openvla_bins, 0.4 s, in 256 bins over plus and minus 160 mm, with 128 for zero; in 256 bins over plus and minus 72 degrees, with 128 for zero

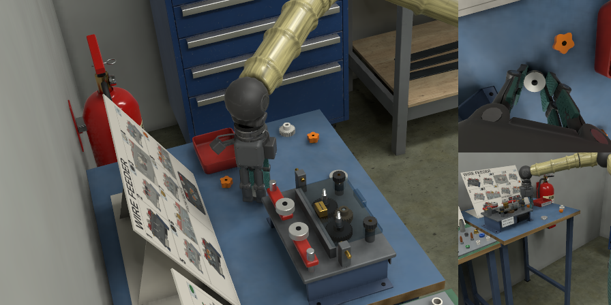R 59 76 1515, 11 79 61, 23 -61 75, 36. Camera 1009, -11 -79 -61

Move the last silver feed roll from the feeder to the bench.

128 128 128 128 128 128 115
